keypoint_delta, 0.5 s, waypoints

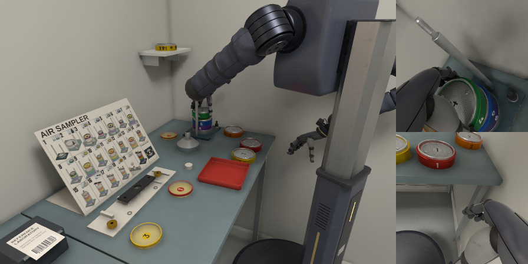R 477 585 1066, -25 93 -28, -59 8 80, 96, tips 15 -12 123, 21 106 124, 4 106 125, -13 107 122, -28 104 102. L 35 451 1314, 3 100 -4, 57 -5 -82, 96, tips 14 3 125, 21 -110 120, 4 -113 121, -13 -111 119, -29 -108 100. Camera 572, 0 40 92, 100 1 0

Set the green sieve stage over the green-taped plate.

R501500499499502502499499502t500500500i500500500m500500500r500500500 L502516504493501510507499489t499470501i499510503m501512502r502509502l500500500
